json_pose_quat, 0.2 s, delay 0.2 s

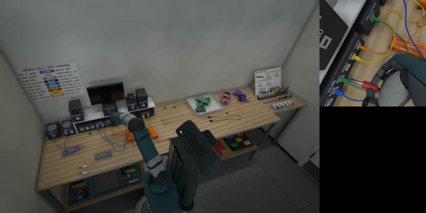R 310 -622 154, 70 -46 -55, -66 -11 -75, 2, tips 18 34 106, 18 57 108, 6 45 63. Base. Camera 263 490 1282, -27 -70 -66, -94 33 3
{"arm": {"position": [0.310, -0.622, 0.154], "rotation": [0.120, -0.585, 0.656, -0.461], "gripper": 0.002, "thumb": [0.018, 0.034, 0.106], "index": [0.018, 0.057, 0.108], "middle": [0.006, 0.045, 0.063]}, "base": [0.000, 0.000, 0.000]}

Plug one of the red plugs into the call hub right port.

{"arm": {"position": [0.319, -0.650, 0.073], "rotation": [0.113, -0.536, 0.679, -0.489], "gripper": 0.000, "thumb": [0.018, 0.041, 0.103], "index": [0.020, 0.048, 0.103]}}
